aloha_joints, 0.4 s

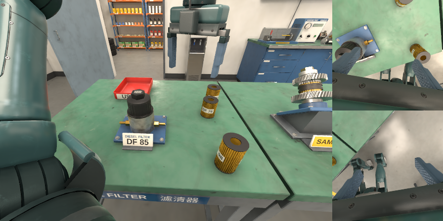R joints -15 135 41 95 -44 101 -148, 377 -298 251, 0 0 -100, 0 -100 0, 110. L joints 146 34 -117 91 -46 98 -136, 414 177 235, 0 0 -100, -8 -100 0, 110. Torso joints 245. Base. Head 34 36. Camera 102 48 338, 67 45 -59, 55 -83 0
[2.544, 0.599, -2.046, 1.583, -0.807, 1.716, -2.370, 1.00, -0.258, 2.351, 0.712, 1.657, -0.776, 1.768, -2.582, 1.00, 0.245, 0.000, 0.000, 0.000, 0.587, 0.630]

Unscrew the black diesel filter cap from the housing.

[2.646, 0.925, -2.093, 1.825, -0.893, 1.799, -2.509, 1.00, -0.257, 2.352, 0.712, 1.656, -0.776, 1.769, -2.582, 1.00, 0.245, 0.000, 0.000, 0.000, 0.584, 0.629]
